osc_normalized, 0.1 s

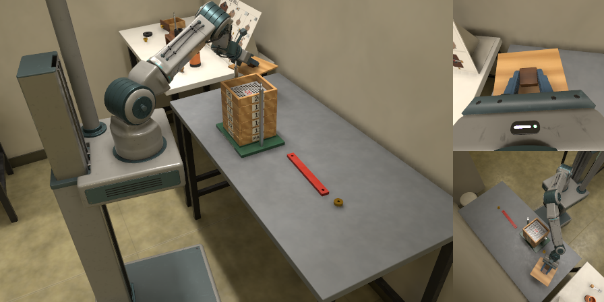R 620 547 178, 72 32 -62, 40 -92 -1, 36. Base. Camera 57 -1076 950, 20 78 -59, 96 -28 -5

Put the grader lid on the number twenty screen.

[-0.020, -0.098, 0.109, -0.006, 0.004, -0.015, 0.54, 0.000, 0.000, 0.000]
